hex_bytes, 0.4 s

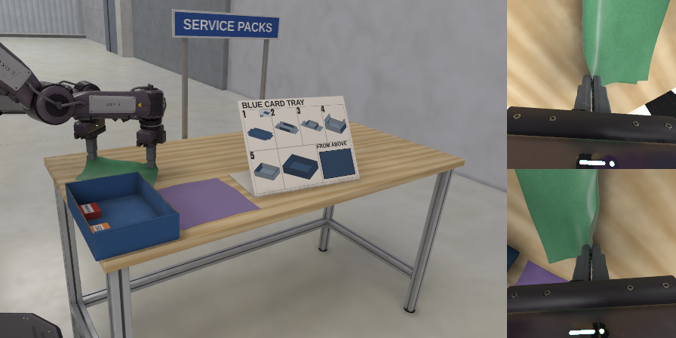R -298 486 1209, 0 100 -1, 16 1 99, 2. L -499 485 1244, 0 100 0, -16 0 -99, 2. Base. Camera 533, 2 37 93, 100 -7 0

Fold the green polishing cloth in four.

8039318BE800800800FFF8016DB8BC800800800F4A800800800
